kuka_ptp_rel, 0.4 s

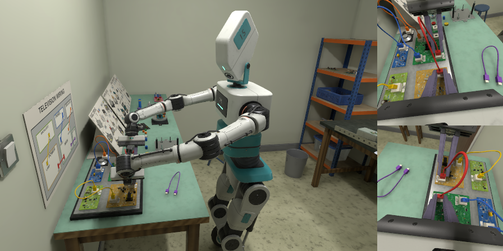R joints 79 -1 -83 37 108 -64 -60, 602 104 914, 1 58 -81, 100 0 1, 20. L joints 83 36 -101 46 141 -73 -93, 601 206 914, 1 -68 -74, -100 -1 0, 20. Torso joints 387. Base. Camera 499 1168 1565, -15 -92 -37, -99 15 2

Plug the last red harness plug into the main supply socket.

R: PTP_REL {A1 0.40, A2 0.38, A3 0.08, A4 1.00, A5 -0.17, A6 -0.11, A7 0.80}
R: GRIP(0.5)
L: PTP_REL {A1 0.38, A2 0.49, A3 0.20, A4 0.98, A5 -0.15, A6 0.07, A7 0.51}
L: GRIP(0.0)
